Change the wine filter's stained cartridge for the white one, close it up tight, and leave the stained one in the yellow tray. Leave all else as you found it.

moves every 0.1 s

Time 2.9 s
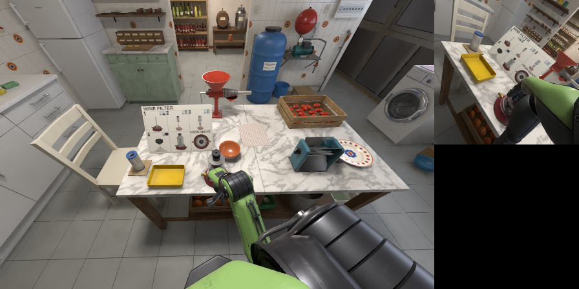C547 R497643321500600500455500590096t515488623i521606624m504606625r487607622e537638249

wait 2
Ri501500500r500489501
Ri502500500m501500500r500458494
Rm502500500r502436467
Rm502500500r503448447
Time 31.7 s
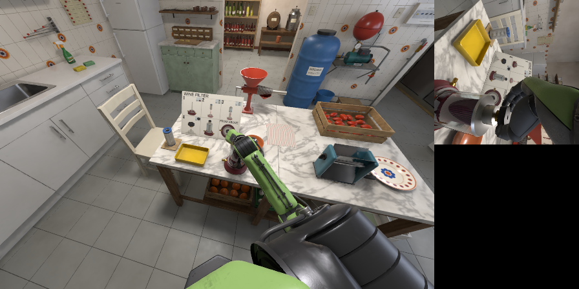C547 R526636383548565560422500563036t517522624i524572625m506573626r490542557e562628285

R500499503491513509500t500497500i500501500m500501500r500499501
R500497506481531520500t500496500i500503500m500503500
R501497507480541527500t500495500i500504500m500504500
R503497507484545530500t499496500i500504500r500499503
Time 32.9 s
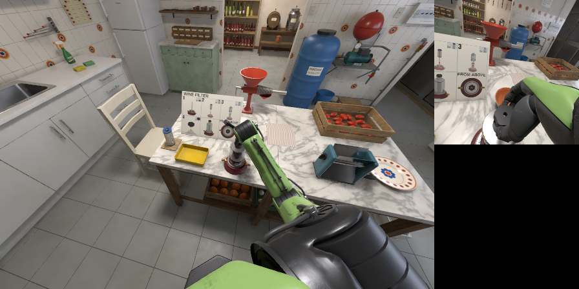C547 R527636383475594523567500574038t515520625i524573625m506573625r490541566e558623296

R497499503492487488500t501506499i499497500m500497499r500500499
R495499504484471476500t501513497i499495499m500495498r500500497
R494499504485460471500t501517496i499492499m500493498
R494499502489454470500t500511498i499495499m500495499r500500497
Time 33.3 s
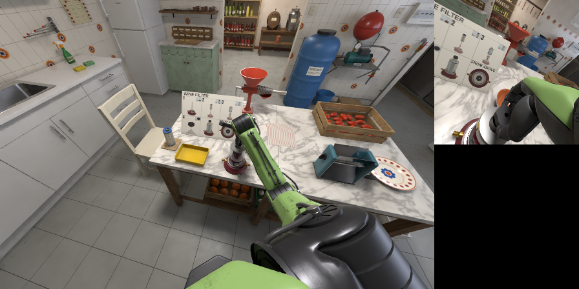C547 R527636383498600502537499593035t515522624i524572625m506572625r490541564e553621302

R495500500495451470500t501512498i499494499m500494499r500500497
R495501498500450469500m500494498
R495502496506450469500t500513497i500493499m500494498r500500497
R496503494512452469500t499515497m500493498r500500497
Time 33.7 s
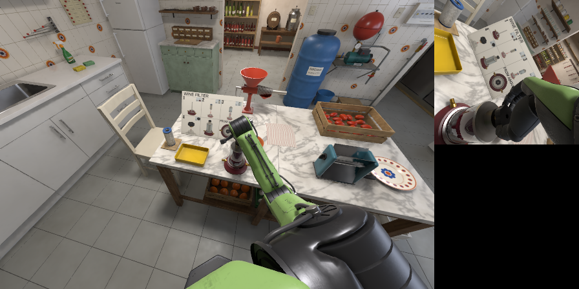C547 R526636383539591515466499594035t516522624i523572625m506572625r490541561e552624298

R498504493518455470500t499513497m500494498
R499505493521461473500t500511498i499495499m500495498
R499503495515475483500t500503500i499498500m500498500r500500501
R500501498505492495500t501499500i500501500m500500499
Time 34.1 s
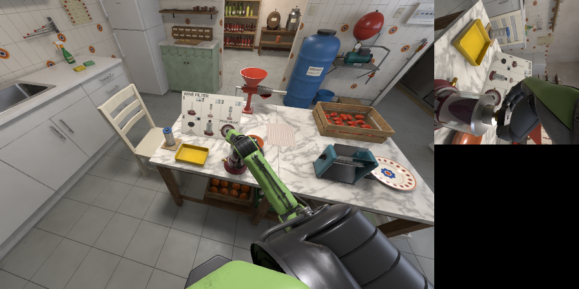C547 R526636383548564560422500563036t515522624i524573625m506573626r490541559e562628285

R500499503491513509500t501498500i500502500m500501499
R500497506481531520500t500497500i500503500m500503499
R500496507479541528500t500496500i500503500m500503500
R502496506484545530500
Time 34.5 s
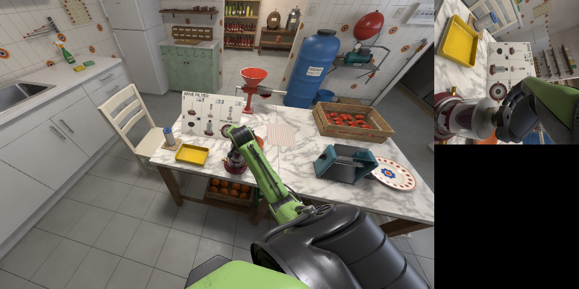C547 R526636383545585527450499586042t515518625i524576625m506576625r490541560e554625295

R505497504490548531500m500502500r500500503
R506497503495549530500r500500504
R506498501501549530500r500500505
R506499499507548530500t500505500i500496500m500496500r500500504
